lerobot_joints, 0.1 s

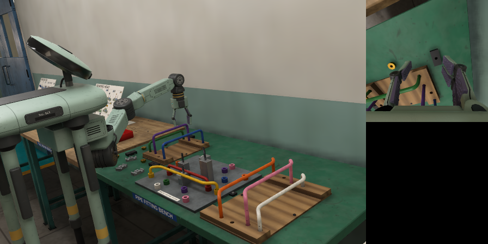R joints -47 105 89 48 79 101 -72, 841 248 87, 0 0 -100, 94 -34 0, 71. Torso joints 600. Base. Camera -365 -1365 652, 58 77 -27, 77 -62 -13
{"j1.pos": -47.0, "j2.pos": 105.4, "j3.pos": 89.2, "j4.pos": 48.3, "j5.pos": 78.6, "j6.pos": 100.9, "j7.pos": -72.3, "grip.pos": 59, "t1.pos": 600.3, "forward.pos": 0.0, "left.pos": 0.0, "turn_left.pos": 0.0}

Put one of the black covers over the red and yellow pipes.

{"j1.pos": -46.2, "j2.pos": 105.4, "j3.pos": 89.0, "j4.pos": 47.6, "j5.pos": 79.2, "j6.pos": 100.8, "j7.pos": -62.4, "grip.pos": 59, "t1.pos": 600.3, "forward.pos": 0.0, "left.pos": -0.1, "turn_left.pos": 0.0}
